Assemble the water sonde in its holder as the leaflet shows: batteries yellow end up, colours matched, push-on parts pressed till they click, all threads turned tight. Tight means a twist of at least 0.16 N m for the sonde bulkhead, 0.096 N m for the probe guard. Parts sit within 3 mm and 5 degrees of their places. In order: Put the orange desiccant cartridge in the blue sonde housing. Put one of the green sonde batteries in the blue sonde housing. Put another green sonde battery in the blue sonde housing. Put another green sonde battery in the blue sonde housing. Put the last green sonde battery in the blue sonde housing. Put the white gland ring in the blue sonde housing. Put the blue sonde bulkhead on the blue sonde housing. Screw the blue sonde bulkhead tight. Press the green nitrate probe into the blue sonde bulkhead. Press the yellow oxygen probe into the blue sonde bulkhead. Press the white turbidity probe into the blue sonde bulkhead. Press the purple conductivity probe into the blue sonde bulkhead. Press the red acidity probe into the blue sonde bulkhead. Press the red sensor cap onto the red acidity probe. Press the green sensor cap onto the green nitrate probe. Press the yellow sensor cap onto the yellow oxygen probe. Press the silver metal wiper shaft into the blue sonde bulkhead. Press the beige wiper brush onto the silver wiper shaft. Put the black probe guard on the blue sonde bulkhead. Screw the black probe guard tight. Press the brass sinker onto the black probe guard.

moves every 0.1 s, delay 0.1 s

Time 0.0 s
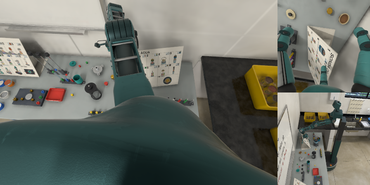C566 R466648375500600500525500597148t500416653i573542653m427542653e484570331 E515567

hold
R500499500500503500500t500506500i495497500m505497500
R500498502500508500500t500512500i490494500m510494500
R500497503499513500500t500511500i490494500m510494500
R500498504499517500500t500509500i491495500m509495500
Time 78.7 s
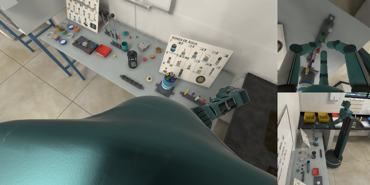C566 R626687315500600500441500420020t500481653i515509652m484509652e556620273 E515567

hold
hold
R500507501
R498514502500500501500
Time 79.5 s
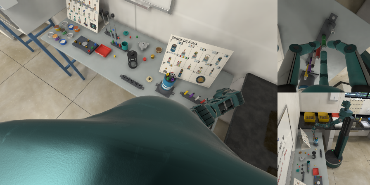C566 R625694316499600500441499420021t500481652i516509653m484509653e558618274 E515567

R500507500
hold
hold
hold
R500500500500501500500t500503500i497498500m503498500
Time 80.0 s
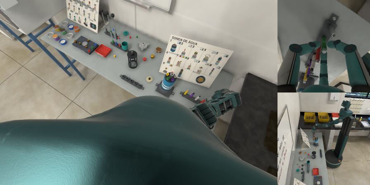C566 R625697316500600500441500419021t500481652i516509653m484509653e559616275 E515567

R500500500500502500500t500505500i495497500m505497500
R500500500500503500500t500505500
R500500500500503500500t500505500i495497500m505497500
R500500500500503500500t500505500i495497500m503498500
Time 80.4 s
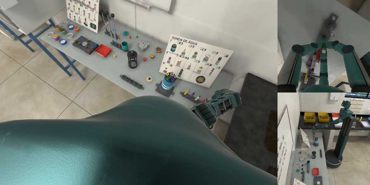C566 R625697316499600500438500421012t500486652i513507653m487507653e559616275 E515567

R500499500t500501500i497498499m502499499
R500491500500501500500t500509495i486492491m514492491
R499482500t500518488i475486481m525485481
R494474499500499500500t500524484i469482474m531482474
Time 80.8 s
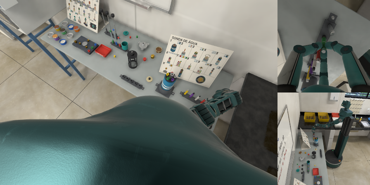C566 R625694316500600500436500423008t500487652i511506653m489507653e558617275 E515567

R486469498500497500500i470483475m530483476
R474467498500494500500
R463468499500491500500t500522486
R456470502499489500500
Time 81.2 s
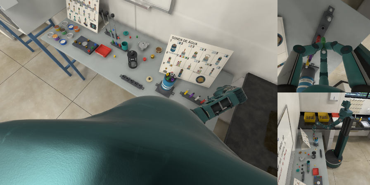C566 R617681315500600501441501419007t500489651i510506652m489506652e549625272 E515567

R455472506499489501500
R455474510500489501500
R455476514500489501500
R455477517500489502500
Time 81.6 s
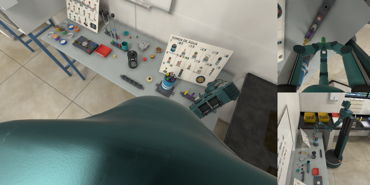C566 R599669318501600501454501411007t500489651i510506652m489506652e538633269 E515567

R456476520499489502500
R457477522499490501500
R458477524500490501500
R459477526500490501500
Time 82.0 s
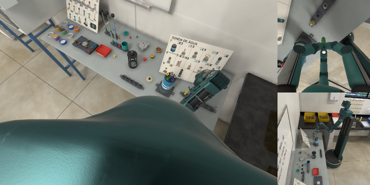C566 R580660326501600500468500405007t500489651i510506652m489506652e531635272 E515567

R461476527500490501500
R461476527500490501500
R461476526500490501500
R461476526500491501500
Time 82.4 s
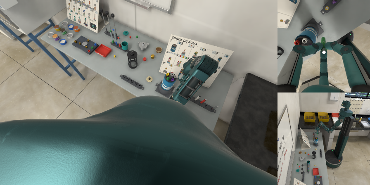C566 R563650337500600500482500402007t500489651i510506652m489506652e528634279 E515567

R462477525500491500500
R466480520500492500500
R474484514500494501500
R486491507500497501500
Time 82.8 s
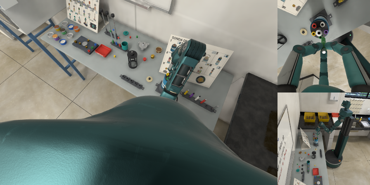C566 R548640346500600500495500400007t500489651i510506652m489506652e525630288 E515567

hold
R500500500
hold
R500501500
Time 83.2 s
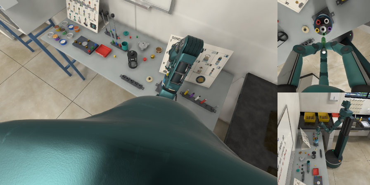C566 R546639348500600500496500400007t500489651i510506652m489506652e524629290 E515567

R501508500499500500500
R502515500498500500500
R501516500
R500513500
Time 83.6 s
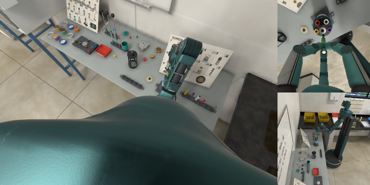C566 R546643348500600498496498400007t500489651i510506652m489506652e524630289 E515567

R500512500
R500511500
R500511500
R500511500
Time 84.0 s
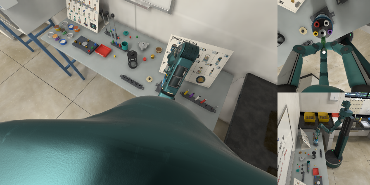C566 R546648348500600498496498400007t500489651i510506652m489506652e522632287 E515567

R500508500
hold
R500505500
hold
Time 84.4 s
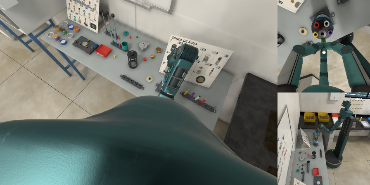C566 R546649348500600499496499400007t500489651i510506652m489506652e522633286 E515567

R500506500
R500508500
R500511500
R500512500
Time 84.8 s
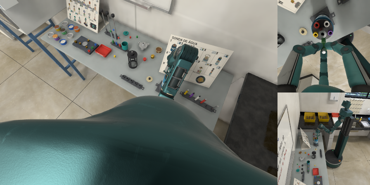C566 R547650348500600499496499400007t500489651i510506652m489506651e522633286 E515567

hold
R500504500
R500500500499500500500
R500499500
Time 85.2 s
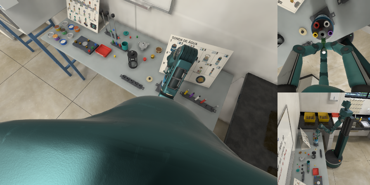C566 R547651348500600499496499400007t500489651i510506652m489506652e522633286 E515567

R500498500
hold
R500498500
hold
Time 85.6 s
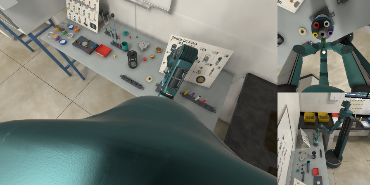C566 R546650347500600498496498400007t500489651i510506652m489506652e521633285 E515567

Ri470484475m529483477
Rt500517490i476488483m523487484
R500498500500498500500t500506497i491495495m508495495
R500498500500497500500t500499500i501500500m499500500
R500498500500497500500t500499500
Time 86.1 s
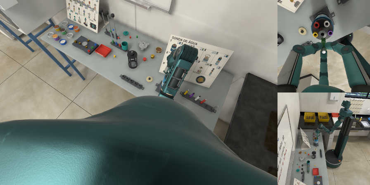C566 R546650348500600498498498400008t500488652i511506652m489507652e521633285 E515567

R500497500500498500500t500499500i501501500m499501500
R500491499t500498499i501501499m499501499
R500484499t500496499i503501499m497501499
R503486497500501500500
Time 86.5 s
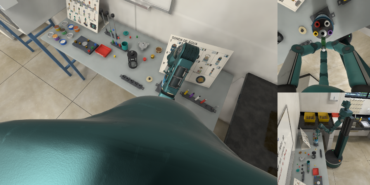C566 R546647348500600498500498400013t500485651i513507652m487508652e522632286 E515567

R508495494501503500500t500498500i503502500
R517510491501507500500t500499502m498501501
R525524488501510501500t500499502
R531533487501511501500t500499501
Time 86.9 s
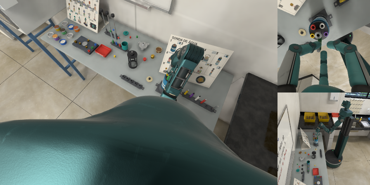C566 R551648345500600499493499400019t500482652i516509652m484509652e524632286 E515567

R533536488501511500500t500499500i501501500
R534537491500511499500
R535538493500511499500
R535537496501511499500
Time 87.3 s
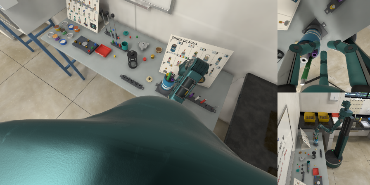C566 R565663341499600500477500403021t500481652i517510652m484509652e525635278 E515567

R535537497501511499500
R535536499500510499500
R533534500500510499500
R528529500500509499500
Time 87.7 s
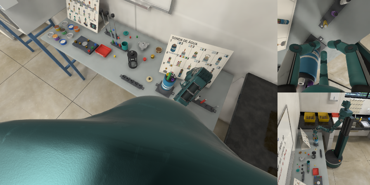C566 R580679339499600500462500407022t500481652i517510652m484509652e528635276 E515567

R521523500501507499500
R512513500501504499500
hold
hold
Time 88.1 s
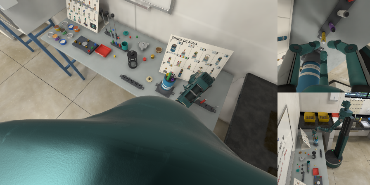C566 R588687339499600500454500411022t500481652i517510652m484509652e532633277 E515567

R499499501
R499501501
R500507501
R501513501
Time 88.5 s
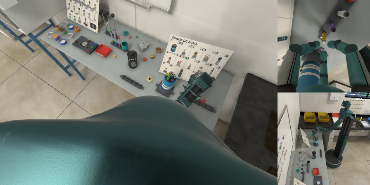C566 R588687339500600501454501411022t500481652i517510652m484509652e532633277 E515567

R502516500499500499500
R501516500
R500515500
R500512500
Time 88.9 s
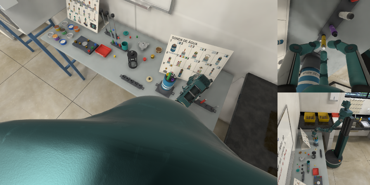C566 R588694339500600499454500411022t500481652i517510652m484509652e532633278 E515567

R500507500
hold
hold
hold
R499500500500499500500t500505500i496498500m504498500
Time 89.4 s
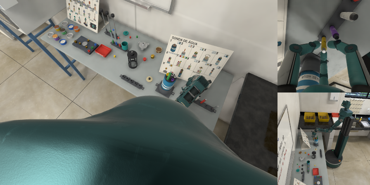C566 R588697339501600500454500411022t500481652i517510652m484509652e533632278 E515567

R500499500500498500500
R500499500500497500500t500505500m504497500
R500500500500497500500t500505500i496498500m505497500
R500500500500497500500t500505500i496498500
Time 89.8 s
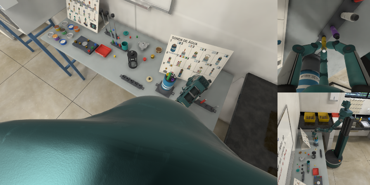C566 R588696340501600500457500410013t500486653i513508652m487507653e533632278 E515567

R500498500t500501500i499500500m501499500
R500491500500499500500t500509495i489493493m512493492
R499481500500499500500t500518489i477487484m524486483
R497471502500498500500t500525484i470483476m530482475
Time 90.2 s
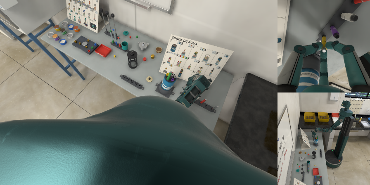C566 R588694340501600500460500408009t500488652i512507652m489506652e533632278 E515567

R493464505500497500500t500521486i474485480m527485479
R486459511500495501500t500517490i478488485m522487484
R480456517500493501500t500519488i476486482m525486481
R476456520500492500500t500521486i473485479m528484478
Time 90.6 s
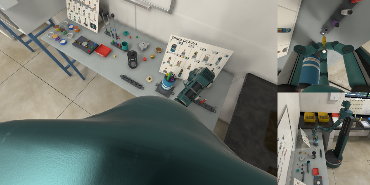C566 R584678343501600500465500406007t500489652i511506651m490506652e532632279 E515567

R473458521499491500500t500523485i472484478m529483476
R471459521499491501500
R469459521500491501500
R467460518500490500500t500522486
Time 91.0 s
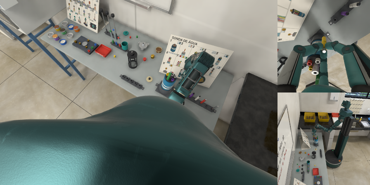C566 R572660351501600500477500403007t500489651i511506651m490506652e531630285 E515567

R465462514500490500500
R462464509500491501500
R459469504499491501500
R462476499499492501500
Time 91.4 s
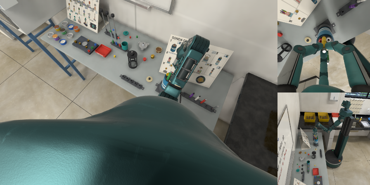C566 R557644357501600501491501400007t500489651i511506651m490506652e528626292 E515567

R470484495500493501500
R483493495
Rt500520488i475486481m526485480
Rt500518490i477487484m524487483
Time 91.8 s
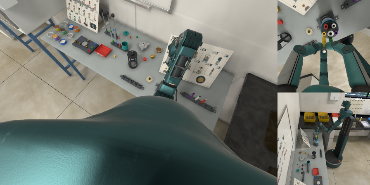C566 R546638355501600501499501400007t500489651i511506651m490506652e525627295 E515567

Rt500515491i480489486m521488485
hold
Rt500516491
R500504500
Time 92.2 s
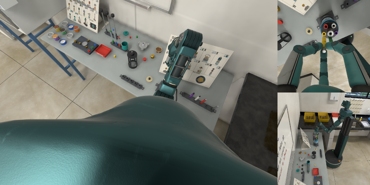C566 R546639355500600500499500400007t500489652i511506651m490506652e525626295 E515567

R500511500
R500516499499500501500
R500515499
R500512500
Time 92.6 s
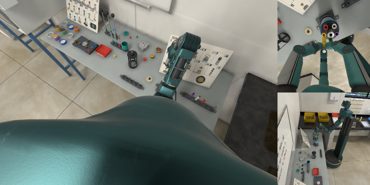C566 R546643355499600499499499400007t500489652i511506651m490506652e524628293 E515567

R500511500
R500512500
R500512500
R500509500
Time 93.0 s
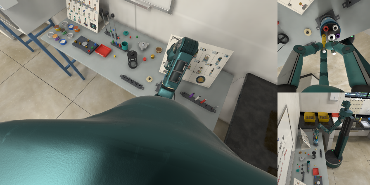C566 R546648355499600500499500400007t500489652i511506651m490506652e523630291 E515567

R500507499500500500500t500518489i477487484m524487483
Rt500521487i475486481m526485480
Rt500523486i472484479m529484477
hold
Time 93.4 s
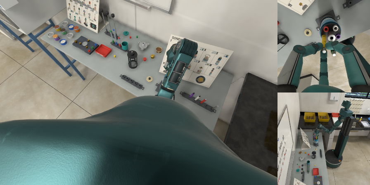C566 R546649356499600500499500400007t500489651i511506651m490506651e523630290 E515567

R500507500t500522486
R500510500
R500512499
R500512499
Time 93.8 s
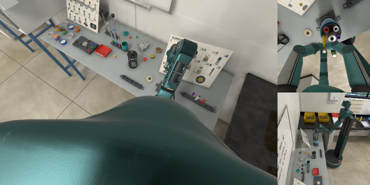C566 R546650356500600501499501400007t500489651i511506651m490506651e523630290 E515567

R500506500
R500502500
R500499500
R500498500
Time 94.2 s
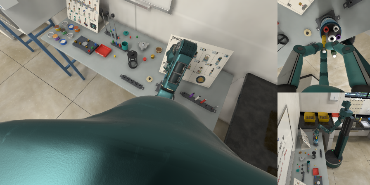C566 R546650355499600500499500400007t500489651i511506651m490506651e522630290 E515567

R500498500t500520488i475486481m526485480
Rt500515492i480489487m521489486
R500498500t500517491i479488486m522488485
Rt500519489i476486483m525486482
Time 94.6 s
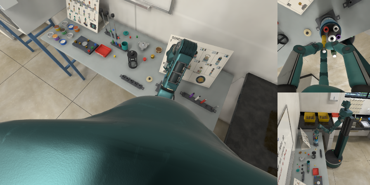C566 R546650355499600500499500400007t500489652i511506651m490506652e522630290 E515567

Rt500522487i473485480m528485479
Rt500511494i485492491m515492491
R500498500500498500500t500499500i500500501m500500501
R500498500500497500500i501500500m499500500
R500499500500497500500t500498500i501501500m499501500
R500495500i501501499m499501499
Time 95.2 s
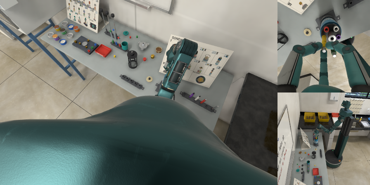C566 R546649355499600500501500400011t500487652i513507652m488507653e523630290 E515567

R500486499t500498499i502501499m498501499
R504483498t500497499i503502499m497502499
R513489496500502500500t500496500i502501500m497502500
R525500492500505499500i501501501
